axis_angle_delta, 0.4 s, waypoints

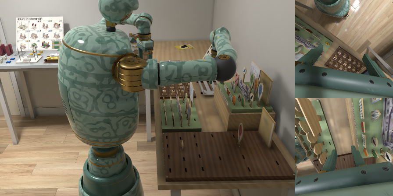R 535 -112 194, 0 0 -100, 91 -42 0, 40. L 320 222 220, 0 0 -100, 0 100 0, 110. Base. Camera -249 -1078 748, 36 81 -47, 91 -42 -2

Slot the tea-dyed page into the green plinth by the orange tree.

right position: 4.2 -14.3 -0.1; rotation: -0.97 -0.09 -0.24 0.3
left position: 0.0 0.0 0.0
base: 0.0 0.0 0.0
